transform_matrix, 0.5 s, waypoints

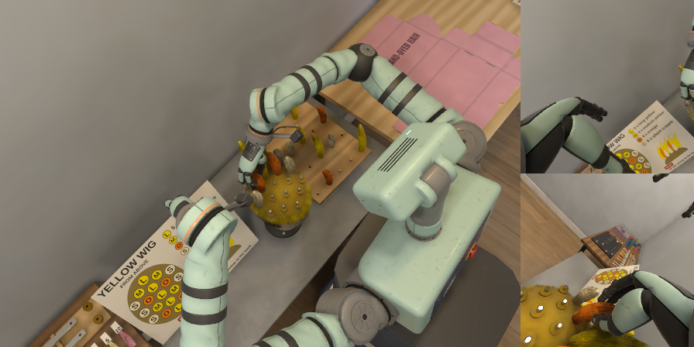R 445 85 367, -5 -1 -100, 8 100 -2, 15, tips 13 27 104, 21 54 105, 6 56 106. L 419 276 540, 0 0 -100, -100 0 0, 81, tips 13 10 103, 18 -89 104, 3 -90 105. Base. Camera 93 340 1302, 34 -26 -91, -78 -61 -12
right matrix: -0.995 0.082 -0.053 0.445 0.082 0.997 -0.011 0.085 0.052 -0.016 -0.999 0.367; gripper: 0.015; thumb: 0.013 0.027 0.104; index: 0.021 0.054 0.105; middle: 0.006 0.056 0.106
left matrix: 0.001 -1.000 0.000 0.419 -1.000 -0.001 -0.001 0.276 0.001 0.000 -1.000 0.540; gripper: 0.081; thumb: 0.013 0.010 0.103; index: 0.018 -0.089 0.104; middle: 0.003 -0.090 0.105
base: 0.000 0.000 0.000

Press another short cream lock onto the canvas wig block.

right matrix: -0.995 0.081 -0.054 0.436 0.082 0.997 -0.012 0.083 0.052 -0.016 -0.998 0.372; gripper: 0.023; thumb: 0.013 0.023 0.104; index: 0.021 0.057 0.105; middle: 0.006 0.059 0.105
left matrix: 0.001 -1.000 -0.002 0.419 -1.000 -0.001 -0.001 0.276 0.001 0.002 -1.000 0.540
